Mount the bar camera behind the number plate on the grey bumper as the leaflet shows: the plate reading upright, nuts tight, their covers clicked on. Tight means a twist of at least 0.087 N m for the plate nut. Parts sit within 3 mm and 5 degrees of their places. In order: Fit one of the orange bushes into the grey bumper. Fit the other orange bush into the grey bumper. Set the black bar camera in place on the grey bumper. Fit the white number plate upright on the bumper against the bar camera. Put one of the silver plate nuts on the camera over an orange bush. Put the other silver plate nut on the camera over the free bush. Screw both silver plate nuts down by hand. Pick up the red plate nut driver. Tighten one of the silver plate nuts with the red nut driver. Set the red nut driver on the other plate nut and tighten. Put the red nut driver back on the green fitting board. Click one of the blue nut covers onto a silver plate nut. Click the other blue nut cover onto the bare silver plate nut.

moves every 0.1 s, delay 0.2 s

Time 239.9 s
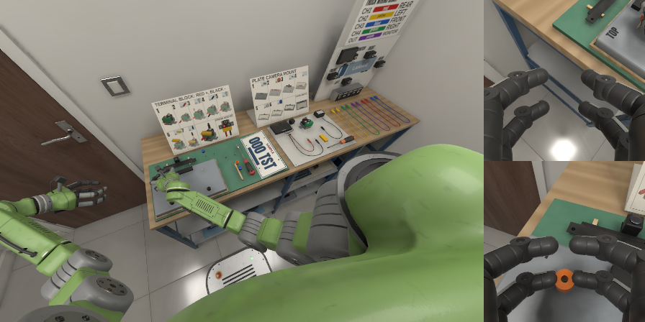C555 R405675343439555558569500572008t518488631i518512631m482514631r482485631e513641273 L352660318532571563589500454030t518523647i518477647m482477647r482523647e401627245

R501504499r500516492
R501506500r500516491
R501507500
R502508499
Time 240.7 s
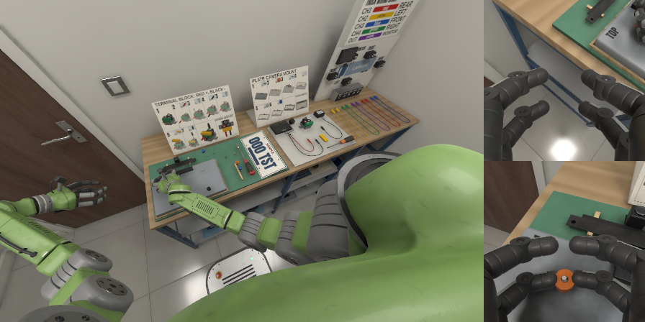C555 R405680343439555558569500572008t518488631i518512631m482514631r482485631e513642273 L352660318532571563589500454030t518523647i518477647m482477647r482523647e401627245

R501500499r500518490
hold
hold
Rm500482490
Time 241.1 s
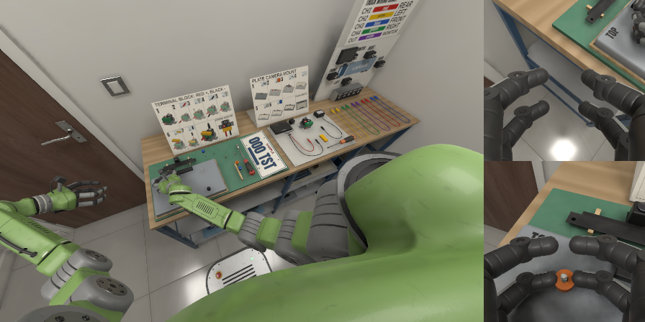C555 R405682343439555558569500572008t518488631i518512631m482514631r482486631e513642273 L352660318532571563589500454030t518523647i518477647m482477647r482523647e401627245

Rt500497500i500503500m500485490r500516490
Rt500491500i500509500m500491492r500509492
Rt500491500i500509500m500494492r500507492
Ri500507500m500495493r500506493
Rm500496494r500505494
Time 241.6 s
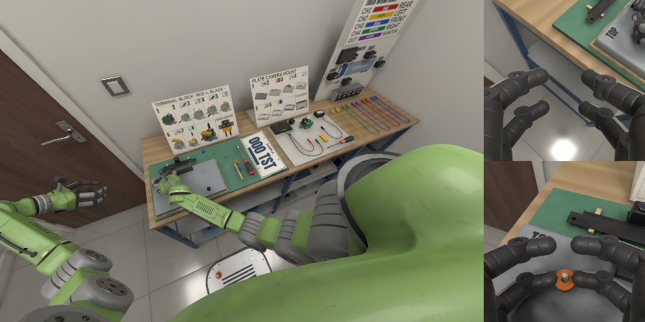C555 R405682343439555558569500572014t518484631i518515631m482514630r482486630e513642273 L352660318532571563589500454030t518523647i518477647m482477647r482523647e401627245

Rm500497496r500503496
Rm500498497r500502497
Rm500499498r500501498
Rm500500499r500500499
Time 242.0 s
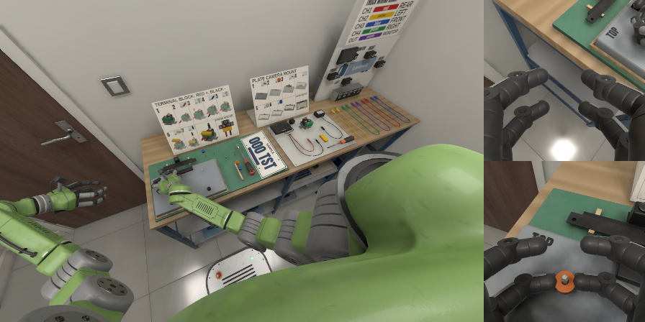C555 R405682343439554558569500572027t518478631i518522631m482515627r482485627e513642273 L352660318532571563589500454030t518523647i518477647m482477647r482523647e401627245

R502499499m500501501r500499501
Rm500502502r500498501
Rm500503503r500497502
Rm500504503r500496503
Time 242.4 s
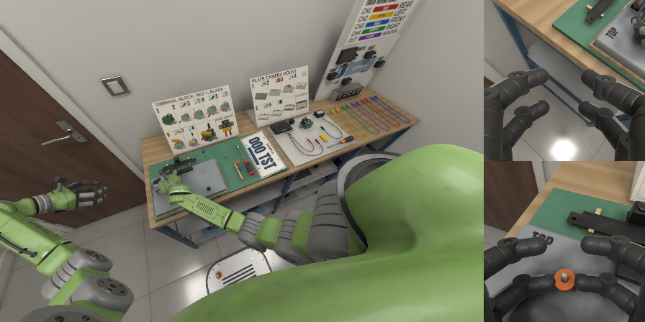C555 R405682343439554558569500572028t518478631i518522631m482516626r482484627e513642273 L352660318532571563589500454030t518523647i518477647m482477647r482523647e401627245

Rm500504503r500496503
hold
R501497500r500498501
R501490500
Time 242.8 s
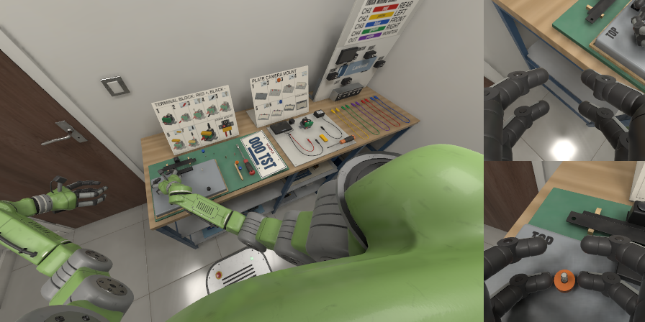C555 R405682343439555558569500572028t518478631i518522631m482520630r482480630e513642273 L352660318532571563589500454030t518523647i518477647m482477647r482523647e401627245

R503482500502499498500
R508475501508494490500
R513474502516489480500t500499500i500501500m500501500
R518478504523483470500
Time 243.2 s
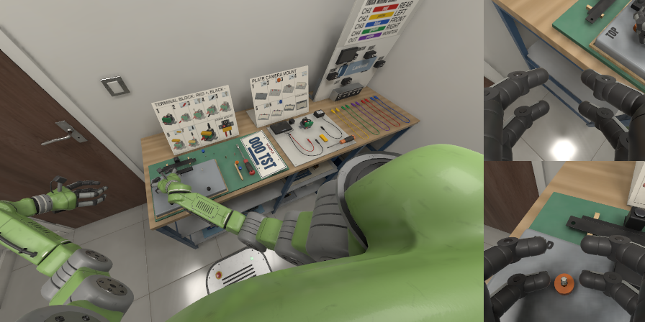C555 R405678343439555558569499573028t518478631i518522631m482521631r482478631e513642273 L352660318532571563589500454030t518523647i518477647m482477647r482523647e401627245

R523487505528479463500
R527494506528476459500
R529500506527475457500
R531502508525475457500
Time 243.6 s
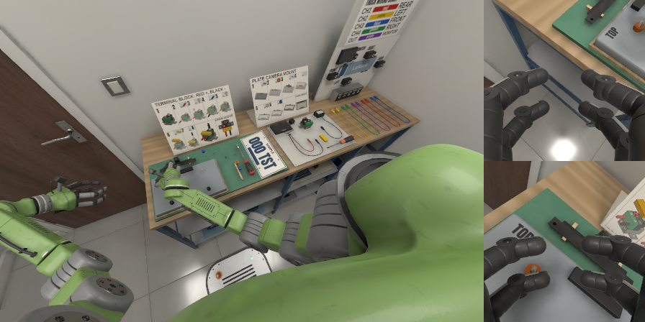C555 R412670345448558562542454578029t518477631i518523631m482522631r482478631e514641273 L352660318532571563589500454030t518523647i518477647m482477647r482523647e401627245

R533506509523475457500
R535507509521474456500
R536506510520474455500
R538505510518474454500
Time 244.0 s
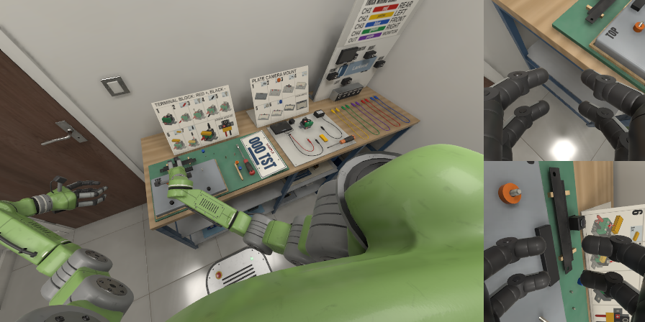C555 R424671348461563568476422558029t518477631i518523631m482522631r482478631e517641272 L352660318532571563589500454030t518523647i518477647m482477647r482523647e401627245

R539505511516473454500
R539504512513473454500e509505499 Le499498501
R541503513512473453500
R541501513510473452500
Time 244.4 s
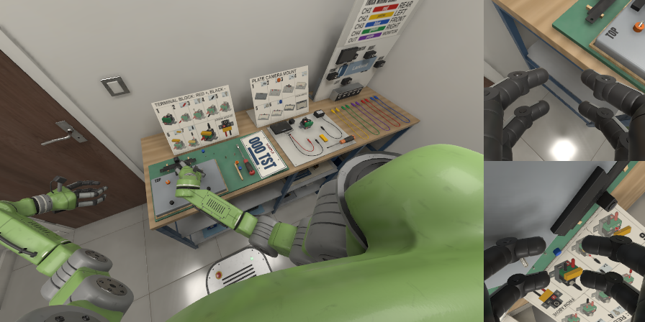C555 R439674353476565572417448519029t518477631i518523631m482522631r482478631e522642270 L352660318532571563589500454030t518523647i518477647m482477647r482523647e401627245

R542500514508473452500
R540498514505473452500
R540497514503473451500
R539495515501473451500
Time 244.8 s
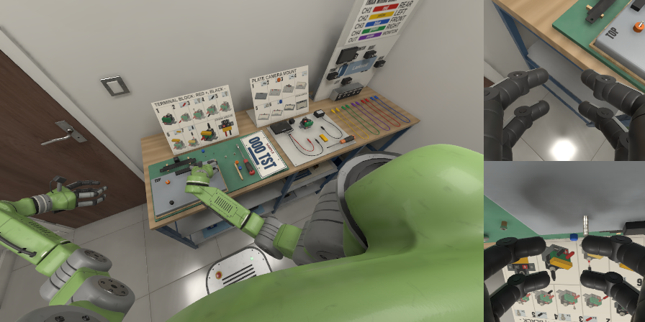C555 R456675358491565575403512478029t518477631i518523631m482522631r482478631e527644269 L352659318532571563589500454030t518523647i518477647m482477647r482523647e400626245

R538494516500473451500
R536493516497473452500
R535493516495474452500
R533495516493474451500
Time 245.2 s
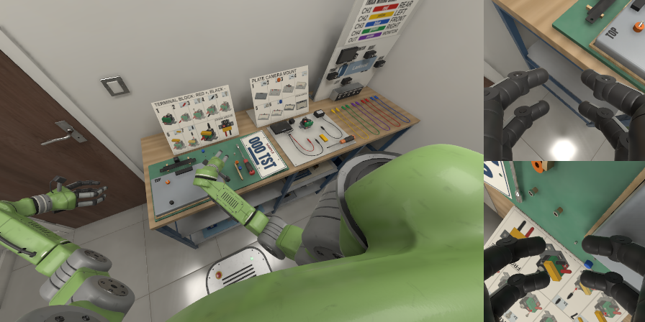C555 R473673365506564576448567448029t518477631i518523631m482522631r482478631e529643270 L352659318532571563589500454030t518523647i518477647m482477647r482523647e400626245

R529499515492474451500
R524504514490475453500
R521508513488477456500
R517512511488479460500
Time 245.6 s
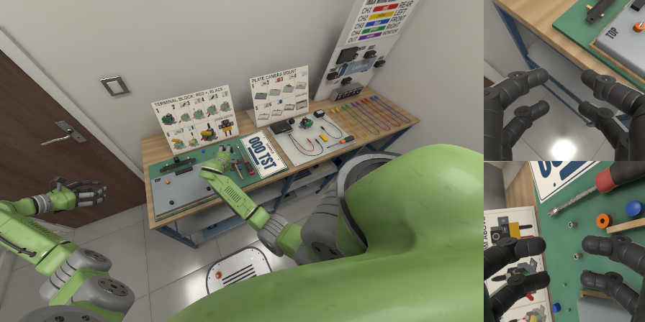C555 R485671371520563575513575435029t518477631i518523631m482522631r482478631e528642272 L352659318532571563589500454030t518523647i518477647m482477647r482523647e400626245

R513513509488482464500
R510513507490485470500
R508511505492487475500
R507509503493490481500
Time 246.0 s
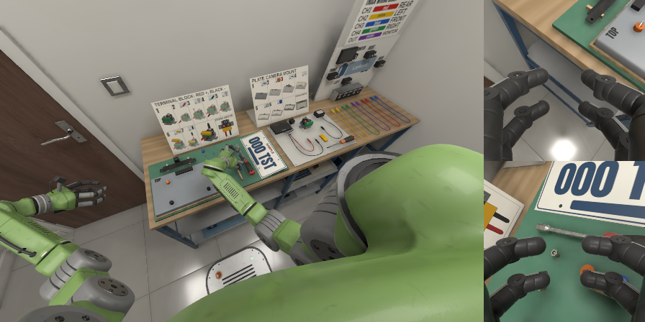C555 R493676376534558573573532440029t518477631i518523631m482522631r482478631e526641275 L352659318532571563589500454030t518523647i518477647m482477647r482523647e400626245

R505506503495493486500
R504503501
R502502500499499498500
hold
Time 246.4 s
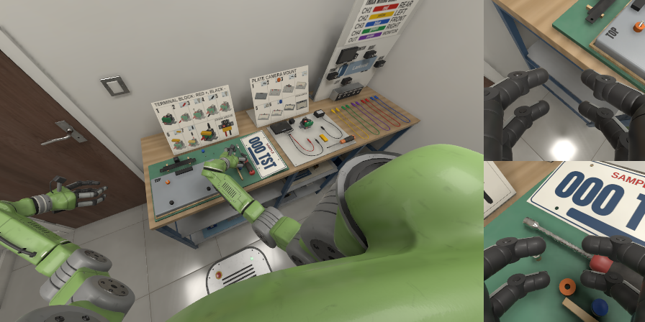C555 R496680379540555573587502450029t518477631i518523631m482522631r482478631e524641277 L352659318532571563589500454030t518523647i518477647m482477647r482523647e400626245

hold
R501507499501499500500
R501514499501497500500
R500517500500496500500
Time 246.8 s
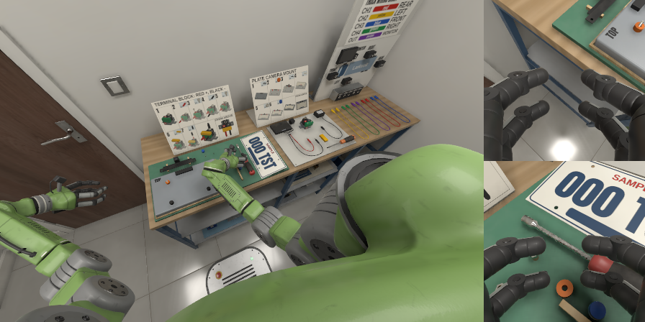C555 R496680379541555573587500451029t518477631i518523631m482522631r482478631e524641277 L352659318532571563589500454030t518523647i518477647m482477647r482523647e400626245

R500515500500497501500
R501513500500498501500
R501510499500498500500
hold
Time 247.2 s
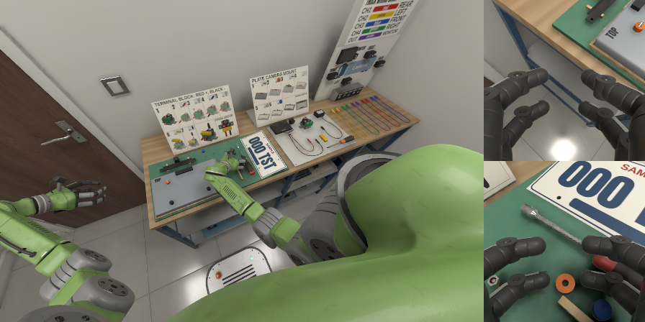C555 R496686379538554575589500455029t518477631i518523631m482522631r482478631e525642277 L352659318532571563589500454030t518523647i518477647m482477647r482523647e400626245

R501501499
Rr500499500
Rt500504500i500497500m500497500r500503500
Rt500506500i500495500m500495500r500505500
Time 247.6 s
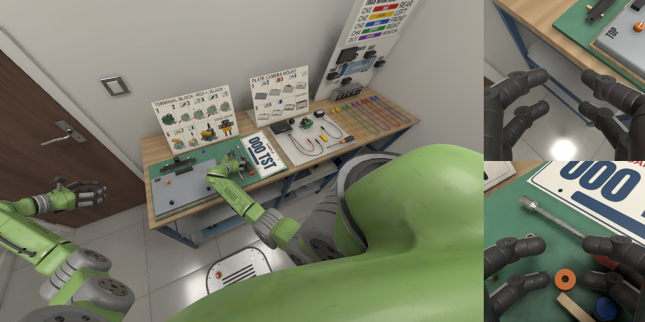C555 R495689379537554576590500456029t518477631i518523631m482522631r482478631e525642276 L352659318532571563589500454030t518523647i518477647m482477647r482523647e400626245

Ri500495500
R501500500t500503500i500495500m500495500r500505500
Rt500502500i500495500m500495500r500505500
Rt500502500i500495500m500495500r500505500
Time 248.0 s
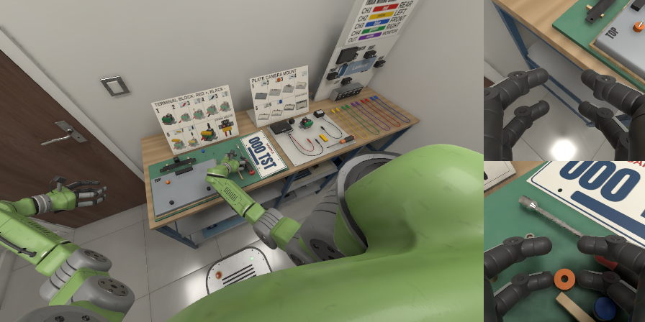C555 R495689379537554575590500456019t518483631i518518631m482520631r482482631e525642277 L352659318532571563589500454030t518523647i518477647m482477647r482523647e400626245

Rt500503500m500495500
Rt500503500m500499500r500499500
Rt500500499i500497498m500496498r500503498
Rt500501498i500495497m500493496r500507496
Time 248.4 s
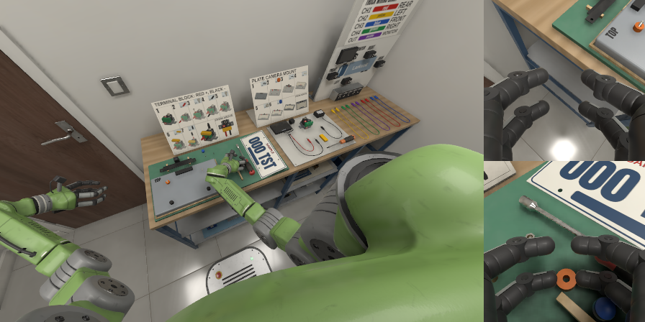C555 R495689379537554575590500456012t518485631i518513631m482517632r482485631e525642277 L352659318532571563589500454030t518523647i518477647m482477647r482523647e400626245

Rt500503497i500492495m500489494r500511495
hold
Ri500496498r500508496
Rr500508496
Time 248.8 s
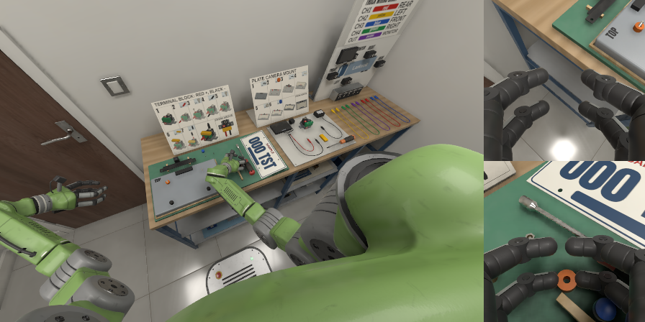C555 R495689379537554575590500456003t518488629i518507627m482517630r482487630e525642277 L351659318532571563589500454030t518523647i518477647m482477647r482523647e400626245

hold
Rt500499501i500501501m500491496r500507497
Ri500502501
Rt500498502i500507504m500495500r500500501
Rt500499502i500507504m500494500
Rm500493500r500501501
